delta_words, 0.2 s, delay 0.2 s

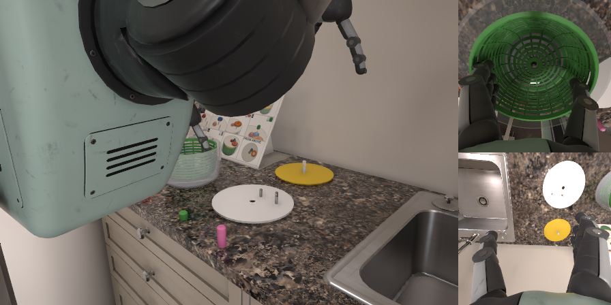R 196 38 688, 0 100 0, -77 0 63, 126, tips 0 -75 145, 23 74 147, 0 74 147, -23 74 147. L -129 293 928, 0 100 1, 83 0 -56, 126, tips 0 72 146, 23 -73 146, 0 -74 147, -23 -73 147. Base. Camera 386, -1 31 95, 100 2 0

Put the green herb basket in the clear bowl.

R right 0 tipaway 0 L left 2 down 2 near 1 tipleft 1t500517492i500488495m500500500r500482491 B500500500
